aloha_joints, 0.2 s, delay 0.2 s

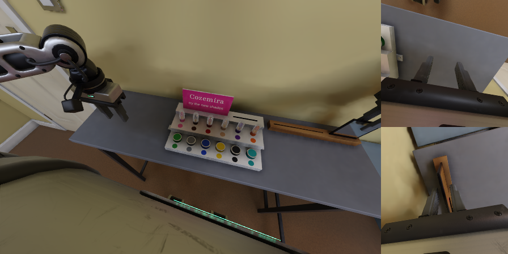R joints 94 54 -103 59 97 -82 -91, 526 -455 101, 0 0 -100, -100 -8 0, 24. L joints 101 91 -103 134 -91 89 -132, 290 336 121, 0 0 -100, -7 100 0, 48. Torso joints 422. Base. Head 18 55. Camera 109 22 444, 54 18 -82, 31 -95 0
[1.766, 1.581, -1.790, 2.341, -1.590, 1.556, -2.308, 0.43, 1.640, 0.949, -1.803, 1.023, 1.698, -1.440, -1.592, 0.22, 0.422, 0.000, 0.000, 0.000, 0.313, 0.962]

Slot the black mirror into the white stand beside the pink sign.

[1.766, 1.580, -1.790, 2.340, -1.590, 1.556, -2.308, 0.43, 1.640, 0.949, -1.803, 1.022, 1.698, -1.440, -1.593, 0.00, 0.422, 0.000, 0.000, 0.000, 0.310, 0.959]
